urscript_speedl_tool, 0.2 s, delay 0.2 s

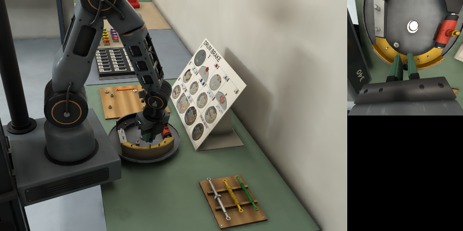R -38 710 927, -15 97 21, 81 0 58, 14. Base. Camera 807, 4 56 83, 100 -7 0

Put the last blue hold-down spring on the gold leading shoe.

speedl(in_tool([-0.011, -0.004, 0.028, 0.00, 0.00, 0.00]), a=5)
rq_move(237)
set_base([0.000, 0.000, 0.00])
